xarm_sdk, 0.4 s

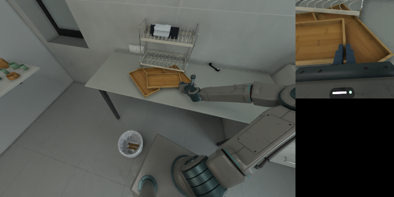R 604 213 843, 74 47 -47, 54 -84 0, 6. Base. Head 29 55. Camera -13 185 1414, 50 28 -82, 48 -88 0
arm.set_servo_cartesian([603.6, 213.2, 842.7, 180.0, -61.7, 32.4])
arm.set_gripper_position(47)
base.move(0.0, 0.0, 0.0)
head.move(28.9, 54.8)

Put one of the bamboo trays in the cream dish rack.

arm.set_servo_cartesian([605.0, 220.5, 880.4, 182.2, -57.2, 27.5])
arm.set_gripper_position(1)
head.move(28.8, 54.8)
